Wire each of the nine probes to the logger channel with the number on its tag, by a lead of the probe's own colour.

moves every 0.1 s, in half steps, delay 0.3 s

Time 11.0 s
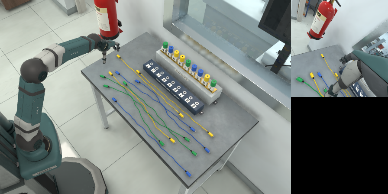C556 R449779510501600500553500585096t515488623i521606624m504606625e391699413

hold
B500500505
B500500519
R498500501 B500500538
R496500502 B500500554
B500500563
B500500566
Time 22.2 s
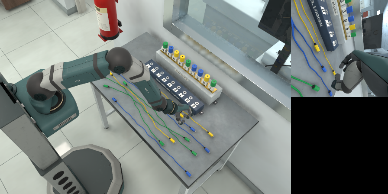C556 R555811415537583459576498565011t517528606i518565607m506544574e476687413

R567540423495508498500
R557534434495506498500
R546528449496504497500
R526514472
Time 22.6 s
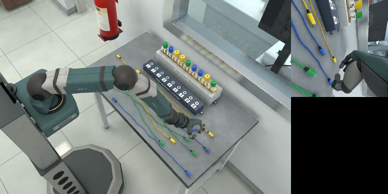C556 R570819398536581453580499559011t517528606i518565607m506544574e479703404

R509504491499500498500
hold
hold
R504526498
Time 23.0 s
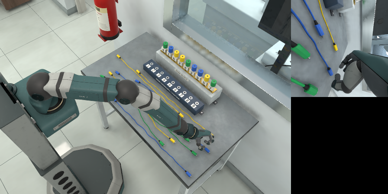C556 R579825387534579449583500556011t517528606i518565607m506544574e480716399

R509550496
R507554496
R504536498
R498520501
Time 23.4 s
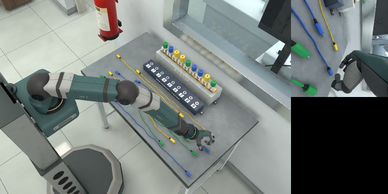C556 R580827386535579449582500557011t517528606i518565607m506544574e480718399

hold
R498504501500500500500
Rt501505501i500496501
hold
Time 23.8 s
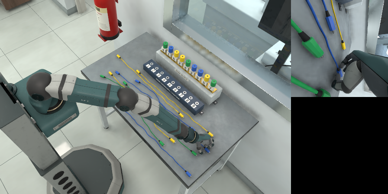C556 R581835386535579449583500556011t517528606i518565607m506544574e479729399

R500504500t501504500
Rt501502500i501496500
hold
Rt500502500
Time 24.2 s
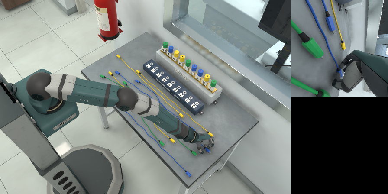C556 R581835386535579449583500556006t517532607i518563608m506543574e479728399

Rt501505497i501493497m500500499
Rt501511494i502488494m500500497
Rt502512493i503486492
R497504499t501510495i502488494m500500497
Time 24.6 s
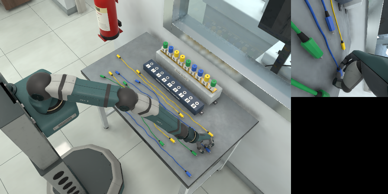C556 R581835386535579449583499556003t517534606i518561608m506543574e479729399

Rm500500497
Rt501508496i498490495m500500497
Rt501508496i501491496m500500497
R499498498t501506497i501493497m500500497
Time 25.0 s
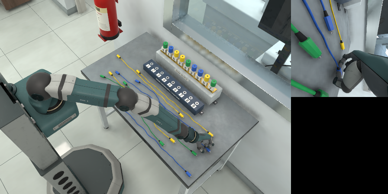C556 R581834386535579449583499556002t518535605i521559607m506544571e479728399

R498474501t500505498i500494498m500500497
R498444505502500499500i501493497m500500497
R493422523508504498500t500506497m500500497
R486418545514506497500t501503499i501496498
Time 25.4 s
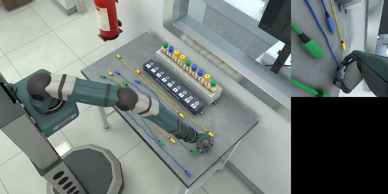C556 R581834386535579449583500556002t518534606i518559607m506544567e479728399

R480426570523508498500m500501498
R477438585530512497500t501504498i501495497
R476444592531512496500t500506498i501494497m500501499
R474448593532512498500t500507497i501493496
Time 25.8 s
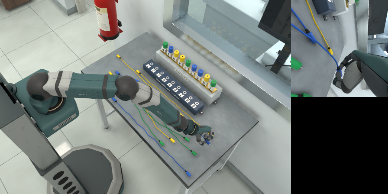C556 R579819393535582454584494554002t518534606i518559608m506544564e480712401

R473450595532512498500i501492496
R476450596534510497500t501508496i502491495
R476448596533510499500
R475448595534510501500i501492496
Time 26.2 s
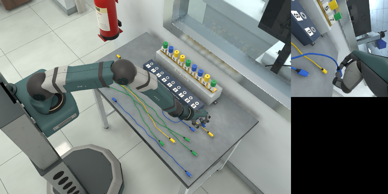C556 R574807413534589471588480544003t518534606i518559608m506545563e478696409

R475450595534510501500t500506497i501493496
R475450595534508501500t500505498i501494497
R474450597534508501500t500506497i501494496
R474452597533508504500t500507497i501493496
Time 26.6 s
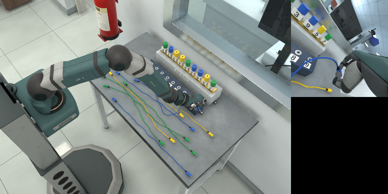C556 R568797433534594491590470531003t518534606i518559608m506545562e474685417

R474454597534506506500t500506497i501494496
R472458598534506506500t500507497i501493496
R473460600534506506500t500508496i501492495
R472464603535506508500i502492495
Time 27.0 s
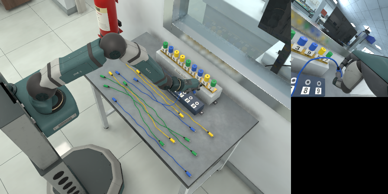C556 R563786453532594513592466517003t518534606i518559608m506545562e470677424

R472468603535506508500t500508497
R472474603533504508500t501509496i502491495
R473478604531504509500i502490495
R472482607532502511500i501490495
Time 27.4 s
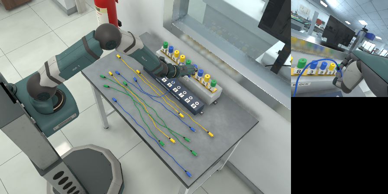C556 R557778475529590534595468505003t518534606i518559608m506545562e465673432

R469488606532502511500
R469492606533502513500
R469498606531502514500
R470500608529502515500t501508496i502492495
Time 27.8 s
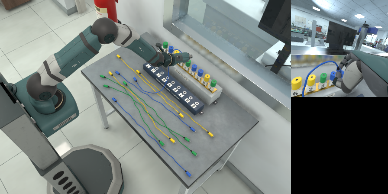C556 R551774497523581554597475496003t518534606i519558608m506545562e461673440

R470502608529502515500t500507497
R471504605529502515500
R472518598527502514500t500506497i501493496
R476536583522502514500t501507497i501492496
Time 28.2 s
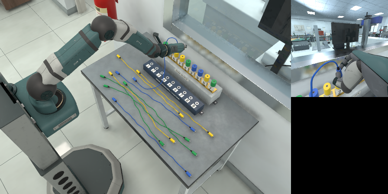C556 R545773520517569570599487490003t518534606i518558608m506545562e459677449

R484552554513500509500
R492554524506500504500
R498536505
Rt500505498i501494497
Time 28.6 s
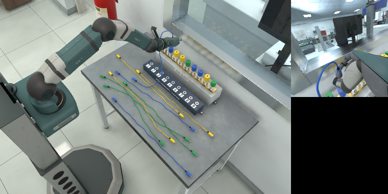C556 R540777540511557581599499487003t518534606i519558608m506545562e457687458

Rt500503499i501496498
Rm500500501
Rm500500502
hold
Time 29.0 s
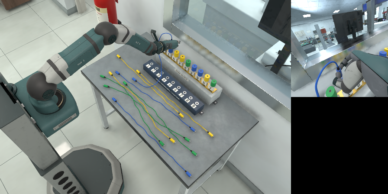C556 R539784541510556582599500487003t518534606i519558608m506545562e458694460

R501506497
R501516497496500502500
R503522496495500504500
R504520498494500505500
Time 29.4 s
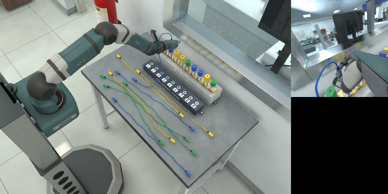C556 R539784541510556582599500487003t518534606i519558608m506545564e458694460

R501518497
R500512500
R500508500
R500506500
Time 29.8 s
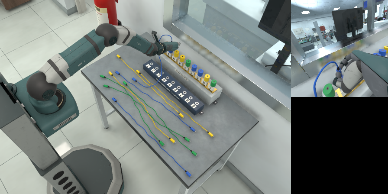C556 R540788541509559580599502488003t518534606i519558608m506545564e459696460

R499508498
R500508500
R500508500
Ri500496497m500500501
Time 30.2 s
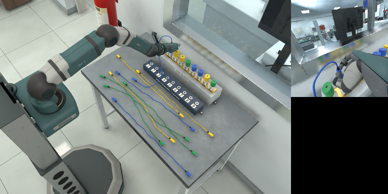C556 R540790541509559580599502488003t518534606i519558608m506545564e459698460

Rt500504499i500495497m500499500
Rt500505498i500494496m500500499
Rt500507497i501492495
R500506500506502499500t501514494i503486492m500501500
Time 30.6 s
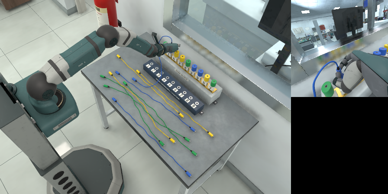C556 R540790541509559580599502488003t518534606i519558608m506545565e459699460

R499510498514506497500t503521488i505480486
R497512499521508498500t503523487i505479485
R498512501523506498500t502523486m500500499
R497516504517504498500
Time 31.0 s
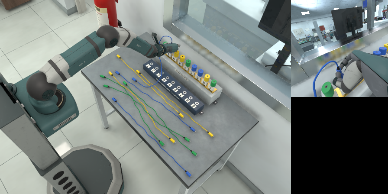C556 R540790541510557582599502487003t518534606i518558608m506545564e459699460

R497522504
R496524502m500500499
R493524499
R495522498
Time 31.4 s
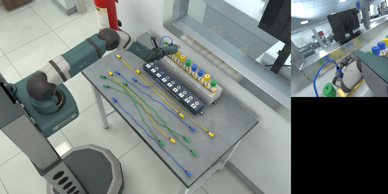C556 R540791541514545588598502483002t519535606i518559608m506545563e459703461

R496526500
hold
hold
R497510499499500503500
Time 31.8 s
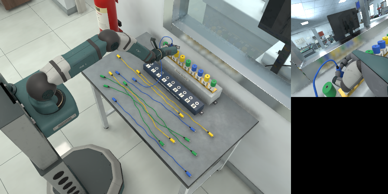C556 R540792541515544588599501483002t520535606i519559608m506545563e460705461

R499496498t500517490i503483490
R499494498t500506497i501493497
Rt500499500i500501500
Rt500497500i499503499
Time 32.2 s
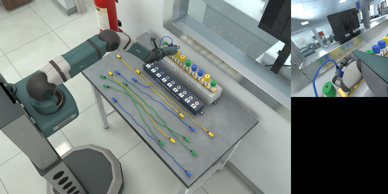C556 R540792541515545588599501483001t520536606i518559608m506545563e460705461

Rt501495500i500505499
Rt499493501i499506499m500499505
Rt498494501m500499506
R500500500t498498500m500500506
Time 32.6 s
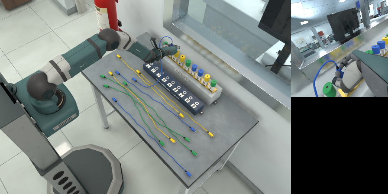C556 R540792541514545588598502483005t520533606i518561608m506545563e459704461

R500498496t498499499m500500506
R496484478500502500500t499500499m500500505
R492466457500504500500m500499504
R491438444500506500500
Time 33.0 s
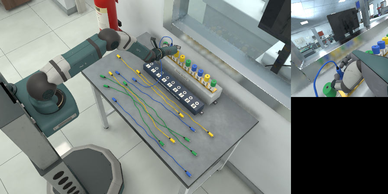C556 R540792541514545588598502483013t518528607i517566607m506544569e459704461

R486420444497504499500
R471426450486498498500m500500501
R454450456474492497500
R446476466467486496500
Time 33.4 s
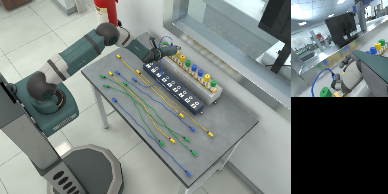C556 R538782532517545588598502480012t518528606i517567607m506543573e459693458

R446496475464482495500
R447508482466480494500
R446514484467480496500
R446514486467478496500
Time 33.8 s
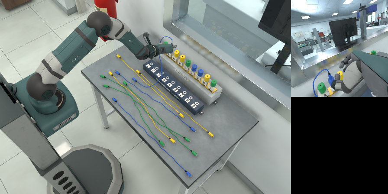C556 R529774523513560579599496486012t518528606i517567607m506543574e455675453

R446514486467478496500
R446518486470478497500
R448520485470476497500
R447526483470476497500
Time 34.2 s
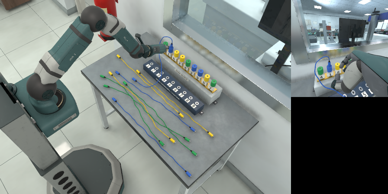C556 R518777518505577563600491503012t518528606i517567607m506543574e451668451

R446530484470474497500
R444540485472474498500
R444550485472474498500
R443566483474472497500
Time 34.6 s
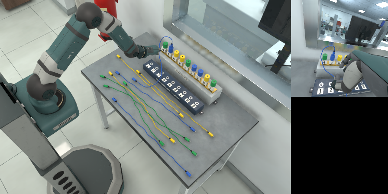C556 R506783514498589545597491522012t518528606i517567607m506543574e447664451

R440580482477472498500
R446590484481478498500
R454598487486482498500
R462602490491486500500
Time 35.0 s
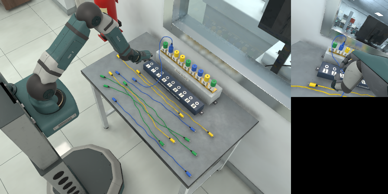C556 R494795509493596526591495542012t518528606i517567607m506543574e446666454

R467604492494490501500
R473590491496494500500
R481570494497496499500
R489540496
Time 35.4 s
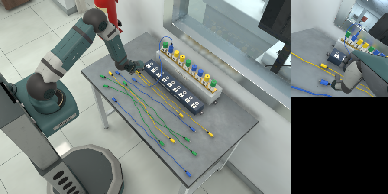C556 R485816506491598516585499553012t518528606i517567607m506543574e449678461

hold
R498500501500500500500
hold
R500502500
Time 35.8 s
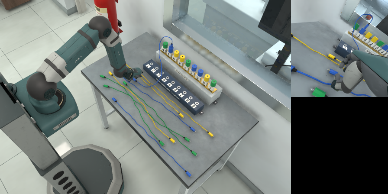C556 R482828505491599514583500556012t518528606i517567607m506543574e452691465

R505520502500502500500
R509536505503504501500
R509540505
R504532503
R500516500
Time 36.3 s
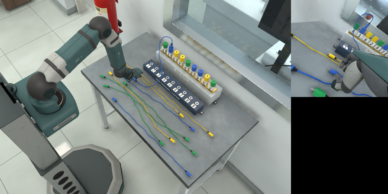C556 R482830505491599514583500555012t518528606i517567607m506543574e452692466

hold
Rt500505500i501495500
hold
hold
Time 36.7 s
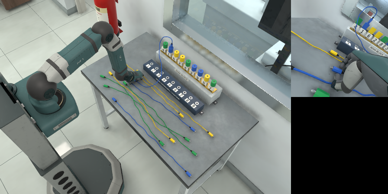C556 R483836506491598515584500554012t518528606i517567607m506543574e453699467

Ri500496500
hold
Rt500502500
Rt500499500
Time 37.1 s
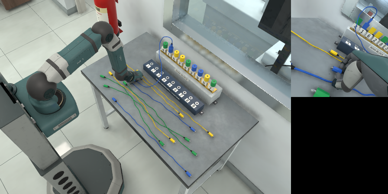C556 R483836506491598515584500554006t518531606i518562607m506543574e453699467

Rt500505498i501494497m500500498
Rt501511495i502488494m500500497
Rt501514494i502487493m500500497
Rt501511495i502489495m500500497
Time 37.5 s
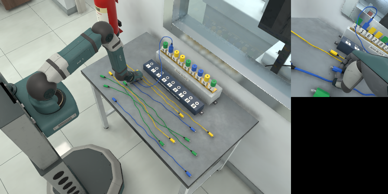C556 R483836506491598515584500554004t518532606i518560608m506543574e453699467

Rt501509496i502491496m500500497
Rt500505498i501494498m500500497
Rt500501500i500497500m500500497
Rm500500497
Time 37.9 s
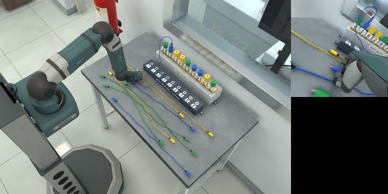C556 R483836506491598515584500554001t518534605i518557607m506543571e453699467

R500496500m500501498
R502474499499498498500m500501500
R504446503498496496500
R508424507499488489500
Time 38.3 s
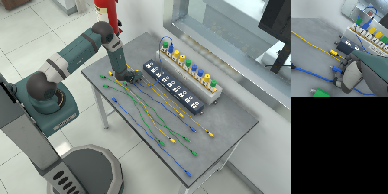C556 R483836506491598515584499554002t518534606i518558608m506543567e453699467

R510420511498480481500
R513432514495476476500
R517446516494474474500
R517454516494474474500
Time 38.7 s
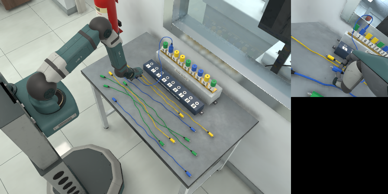C556 R484826507494599514582497558003t518533606i518558609m506544567e452690465

R515460517495476471500
R515462517495476471500
R514464515493476472500
R516464514492478470500
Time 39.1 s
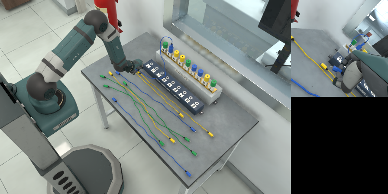C556 R487814509510599511568485572003t518533606i518558609m506544567e449681463

R516466514494478470500
R516466514494480470500
R515466517494480470500
R515468517491480469500
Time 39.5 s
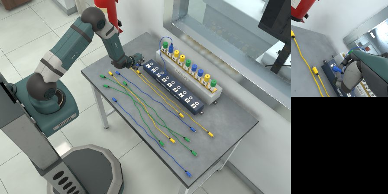C556 R491806513529595510551476583003t518533606i518558609m506544567e447677463

R516470514491480469500
R516472514491482469500
R515474517493482468500
R515476517492484466500
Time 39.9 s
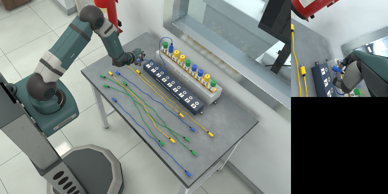C556 R495798516548587511531472591003t518533606i518558609m506544567e446675462

R517480516491484467500
R517484516491486467500
R517488516491486467500
R517492516491488467500
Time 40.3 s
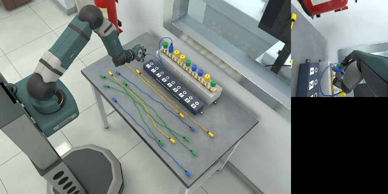C556 R499792520566574513513472595003t518533606i518558609m506544567e445675463

R519496517491488464500
R519502517491490464500
R519508520490490465500
R519516520490490465500
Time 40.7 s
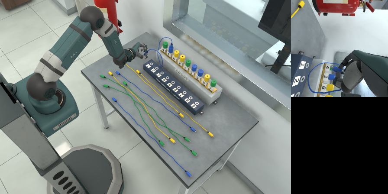C556 R504789523580557516497478598003t518533606i518558609m506544567e446678465

R518524518490492465500
R518538518491494464500
R518550518492494466500
R511566514492496475500
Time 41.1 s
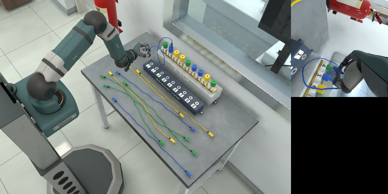C556 R508790527591536519485488598003t518533606i518558609m506544567e448687467

R506574508496498487500m500500501
R501574502t500503499i501496498
R498562501m500499500
R498536501500500500500m500500499
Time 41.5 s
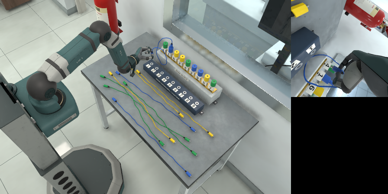C556 R512797531596517521480497598003t518533606i518558609m506544567e450703471

Rt500502499
Rm500500501
Ri500497498m500500501
hold
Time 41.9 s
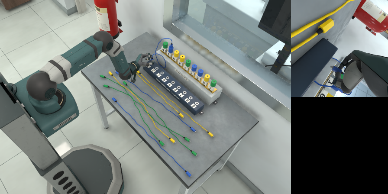C556 R512811531597514521479499598003t518533607i518558609m507544567e450716471

R498500501503500501500
R498504501511500504500
R496506502515500504500
R496508502518500505500t500503499
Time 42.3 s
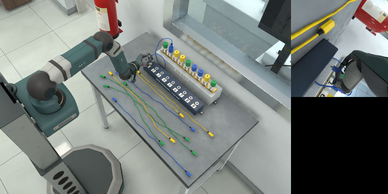C556 R512811531597514521479499598003t518533606i518558608m507544568e450716471

R496506502513500505500
R497506499
R500506500502500499500m500500499
R500508500
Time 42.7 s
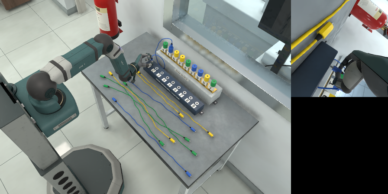C556 R512813532596514522480488597003t518533606i518558608m507544568e450720471

R500508500
R500508500
R500508500
Ri501496498
